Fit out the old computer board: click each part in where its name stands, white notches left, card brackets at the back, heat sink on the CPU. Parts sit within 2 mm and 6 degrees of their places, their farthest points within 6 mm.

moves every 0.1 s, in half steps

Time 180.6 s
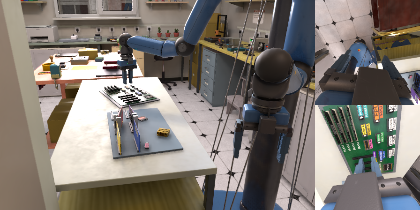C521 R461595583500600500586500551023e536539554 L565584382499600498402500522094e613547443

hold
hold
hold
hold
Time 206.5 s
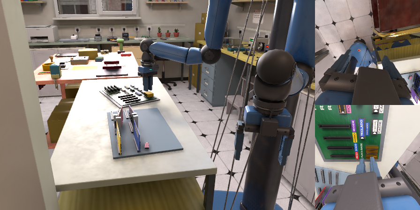C521 R489600567500600500573500568017e565547542 L565585380499600499402499522094e613547442

R494494464500462500500
R494494464500464500500
R493494462500464500500
R493494462500462500500
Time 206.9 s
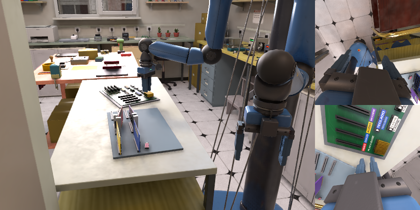C521 R488598559500600500551500586017e566547542 L565585380499600499402499522094e613547442

R494494464498462499500
R494492464498464499500
R494492464500464500500
R493494462500464500500
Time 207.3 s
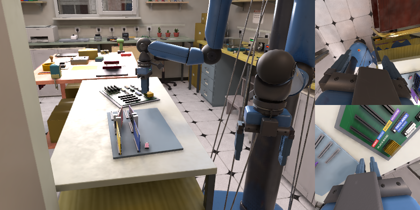C521 R486597551500600500524500597017e565547541 L565585380499600499402499522094e613547442

R493494462500464500500
R494494464500464500500
R494494464497462501500
R494494464497462501500
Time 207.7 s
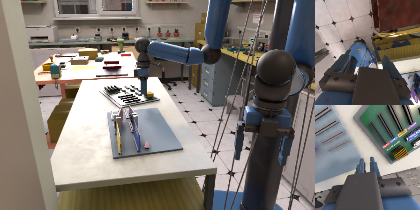C521 R485596543500600500500500600017e564547541 L565585380499600499402499522094e613547442

R494492464500464500500
R496492462500464500500
R494494461500464500500
R493494462500464500500
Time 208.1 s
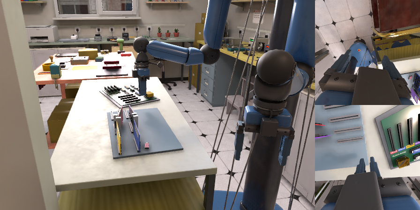C521 R484594534500600500468500595017e563546540 L565585380499600499402499522094e613547442

R494494464500462500500
R494494464500462500500
R494494464498464499500
R494494464498464499500
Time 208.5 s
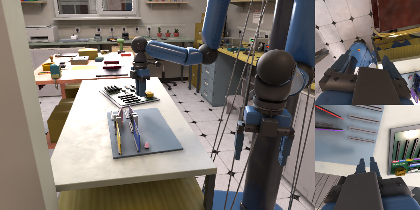C521 R482593526500600500442500582017e560546539 L565585380499600499402499522094e613547442

R493494462500464500500
R493492462500464500500
R494492464500464500500
R494494464500464500500
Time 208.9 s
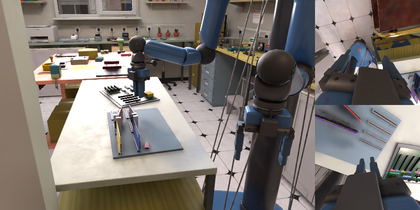C521 R481592517500600500422500562017e557546537 L565585380499600499402499522094e613547442

R493494462500462500500
R494492464498462499500
R494494464498464499500
R493494462499464502500
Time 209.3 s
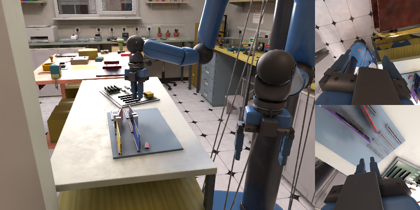C521 R480590510501600500409501540017e554545535 L565585380499600499402499522094e613547442

R494496464499464502500
R494498464500464500500
R493498462500462500500
R494498464500462500500
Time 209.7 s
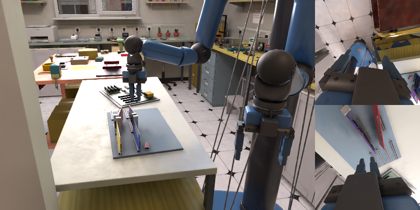C521 R478590501500600500400500509017e550544532 L565585380499600499402499522094e613547442

R494498464500464500500
R493498462500464500500
R495498466498468499500
R496498472498472499500
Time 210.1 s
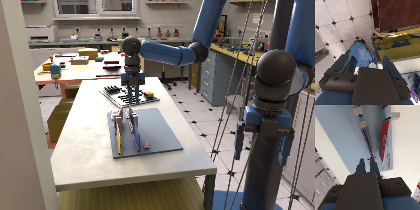C521 R477589493500600500402500482017e547543529 L565585380499600499402499522094e613547442

R498502477500478500500
R498508485500484500500
R498508492499490502500
R499506494
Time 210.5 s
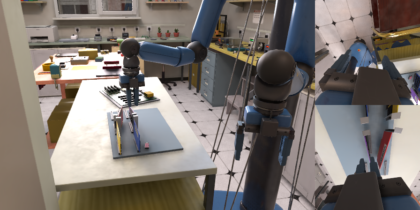C521 R476591489500600500405500469017e546542527 L565585380499600499402499522094e613547442

R499504497500498500500
hold
hold
hold
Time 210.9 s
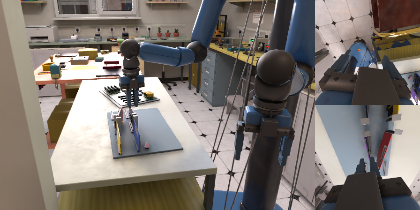C521 R476591488500600500405500468017e545542527 L565585380499600499402499522094e613547442

R498506499
R497512498
R497514498
R498516499
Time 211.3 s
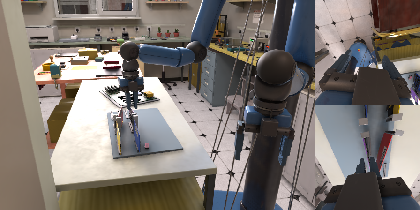C521 R476594488500600500405500468017e545542527 L565585380499600499402499522094e613547442

R500520500
R502524501500498500500
R500518500
R500512500
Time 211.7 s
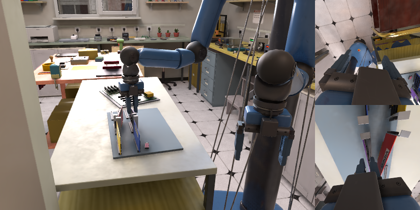C521 R476598488500600500405500467017e545542527 L565585380499600499402499522094e613547442

hold
hold
R502500501500500500482
hold
hold
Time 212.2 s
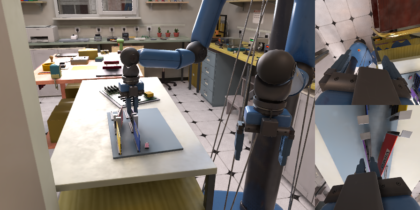C521 R476599488500600500405500467011e545542527 L565585380499600499402499522094e613547442

hold
hold
hold
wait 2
R499484502499502502500
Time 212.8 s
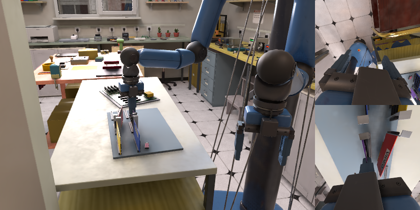C521 R476599488500600500405500468001e545542527 L565585380499600499402499522094e613547442

R497464505498504503500
R488442519499510502500
R479424537499518502500
R472418553499524502500
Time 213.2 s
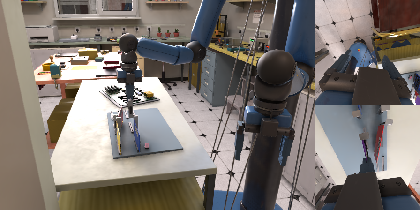C521 R472585494498600499403498478001e545542528 L565585380499600499402499522094e613547442

R470426564500530500500
R467450571501534498500
R467476576501534498500
R469496580500536500500
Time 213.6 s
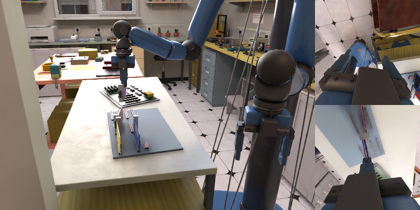C521 R465576510498600499400498503001e539541531 L565585380499600499402499522094e613547442

R473508582500538500500
R476514584500538500500
R479518586500536500500
R482520585500536500500
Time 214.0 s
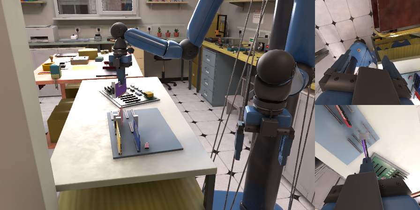C521 R460579529499600499405499532001e538541537 L565585380499600499402499522094e613547442

R484520587502538501500
R487518586502538501500
R491518586500538500500
R493518587500538500500
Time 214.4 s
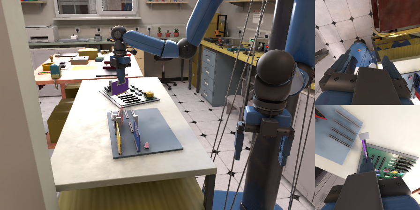C521 R457584548499600500419499558001e536540542 L565585380499600499402499522094e613547442

R497520588500536500500
R500520587501536498500
R502518584499536497500
R503516575501532498500
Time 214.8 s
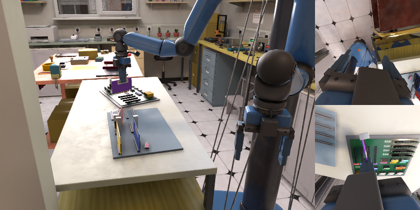C521 R457588567500600499438501578001e534539549 L565585380499600499402499522094e613547442

R506516563501528498500
R507518545500520500500
R504518528502512501500
R502512515502506501500
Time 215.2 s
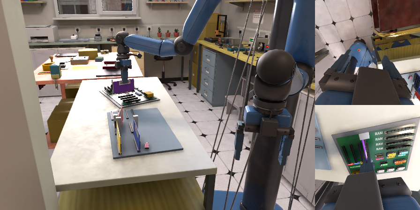C521 R458592576500600500449500586001e534539552 L565585380499600499402499522094e613547442

R500506507
hold
R500500500500500500500
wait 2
R501506498
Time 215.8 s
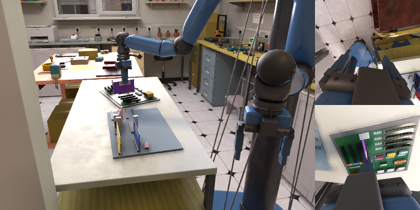C521 R458593577500600500449500586001e534538552 L565585380499600499402499522094e613547442

R503514499
R503520499
R500520500
R500512500
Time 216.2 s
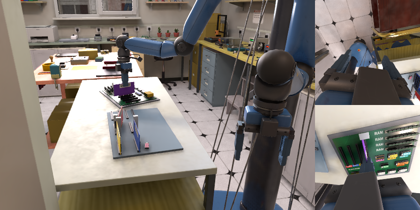C521 R458597577500600500449500586001e534539552 L565585380499600499402499522094e613547442

hold
hold
R500524500
R500542500
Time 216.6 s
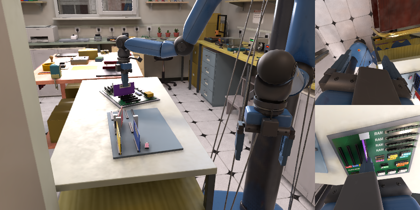C521 R458597577500600500449500586001e534538553 L565585380499600499402499522094e613547442

R503546499
R502544501
hold
hold
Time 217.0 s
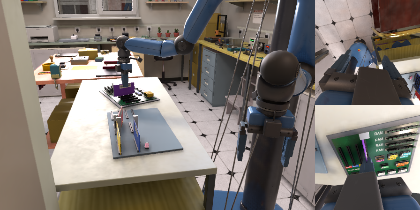C521 R458597577499600500449499586001e533538553 L566585380499600499402499522094e613547442

R502534501
R502524501
R502516501
R502508501
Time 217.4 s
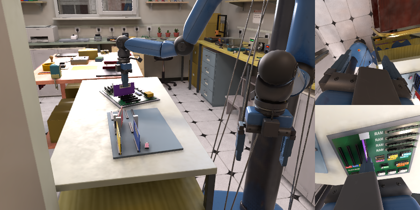C521 R458597577500600500449500586001e534539552 L565585380499600499402499522094e613547442

R502502501
R500498500
R500496500
R500494500
hold
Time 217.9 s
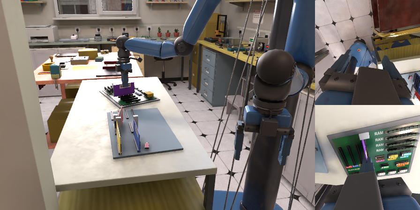C521 R458597577500600500449500586001e534539552 L565585380499600499402500522094e613547442

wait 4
R502494501500500500513
hold
hold
hold
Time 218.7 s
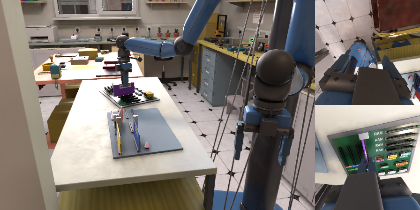C521 R458596577500600500449500586014e534539552 L565585380499600499402499522094e613547442

hold
hold
R500494500
R498480499
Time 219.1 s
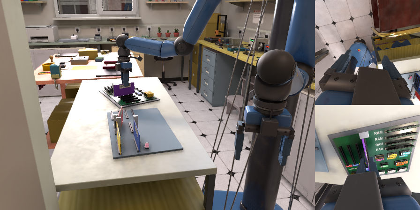C521 R458595577500600500449500586014e534539552 L565585380499600499402499522094e613547442

R497464493
R497450482500498500500
R494454461500490500504
R487474433500480500500
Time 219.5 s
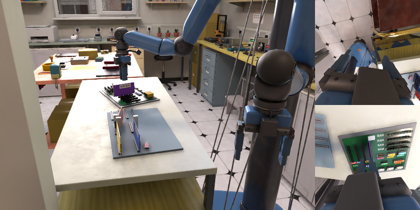C521 R457586570500600500445500583014e533539551 L565585380499600499402499522094e613547442

R482492411501470498500
R483500400501466498500
R487502395498466499500
R493502394497466501500
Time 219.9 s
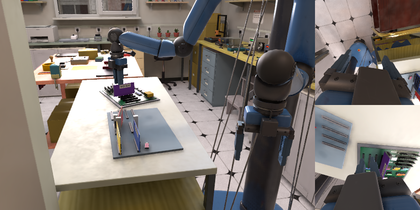C521 R453586548500600500425500566018e532539544 L565585380499600499402500522094e613547442

R497502395499466502500
R502500395500466500500
R506500395498464499500
R509500395498464499500
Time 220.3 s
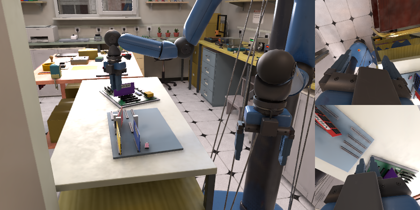C521 R454586524500600500410500544018e532539536 L565585380499600499402499522094e613547442

R513502395500466500500
R518502396499466502500
R523500399497466501500
R526500401498466499500
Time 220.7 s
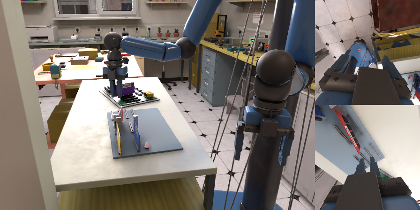C521 R458586501500600500402500519018e533538529 L565585380499600499402499522094e613547442

R527502411500468500500
R526506424500474500500
R519514446498484499500
R512520470498492499500
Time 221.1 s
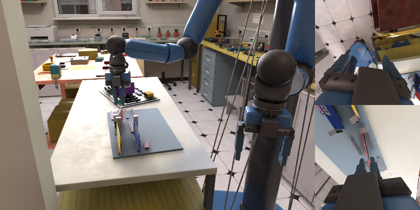C521 R463589487500600500400500502018e534538523 L565585380499600499402499522094e613547442

R506520487
R502512497
R500506500
hold
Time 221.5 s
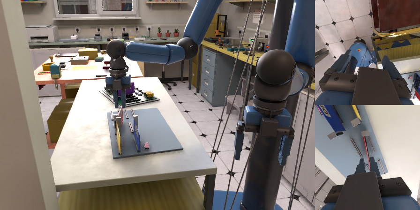C521 R464591485501600500400501501018e534538522 L565585380499600499402499522094e613547442

hold
hold
R500512500
R501524498
R501528498
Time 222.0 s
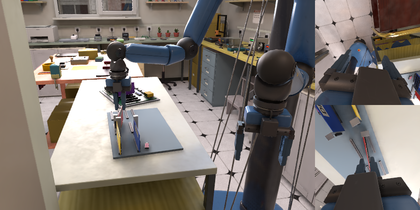C521 R464593485501600500400501501018e534538522 L565585380499600499402499522094e613547442

R500526500
R500518500
R500512500
hold
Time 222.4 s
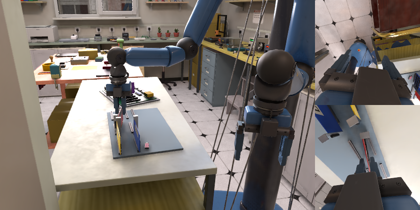C521 R464599485501600500400501501018e534538522 L565585380499600499402499522094e613547442

hold
R500498500500500500482
hold
R500500500
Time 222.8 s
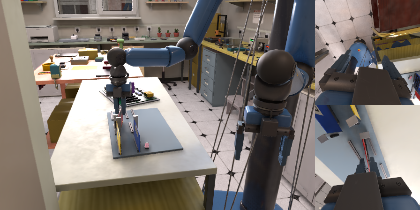C521 R464599485501600500400501501009e534538522 L565585380499600499402499522094e613547442

hold
hold
hold
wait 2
R499486502
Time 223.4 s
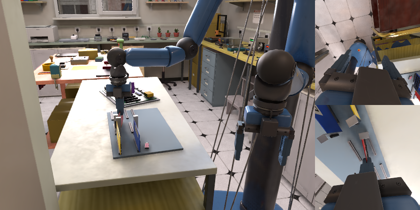C521 R464598485501600500400501501001e534537522 L565585380499600499402499522094e613547442

R501470506500502500500
R503460518499508502500
R504458535500516500500
R505470560500524500500
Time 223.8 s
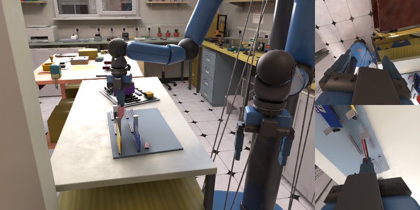C521 R464590491500600500401500510001e536539524 L565585380499600499402499522094e613547442

R507486580500532500500
R509496588500536500500
R509496588500536500500
R509496588501536498500
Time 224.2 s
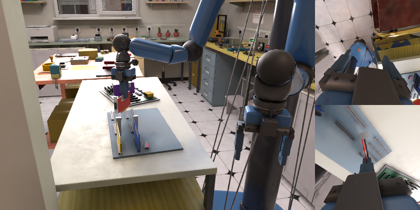C521 R466589510500600499407500536001e541542532 L565585380499600499402499522094e613547442

R507498587503536499500
R507498587502536501500
R509496588500538500500
R509498588500538500500
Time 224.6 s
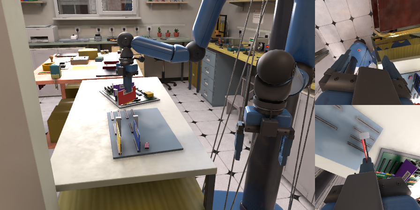C521 R468588530500600499421500562001e546543538 L565585380499600499402499522094e613547442

R507498587500536500500
R508496585500536500500
R509498584503534499500
R508502574503530499500
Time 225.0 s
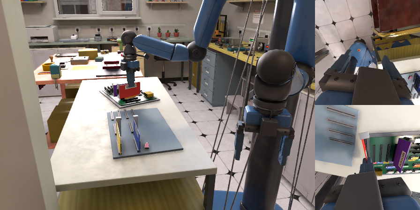C521 R469588547500600500438500579001e548544542 L565585380499600499402499522094e613547442

R505506560500524500500
R503516537500516500500
R501522517502508501500
R500516507
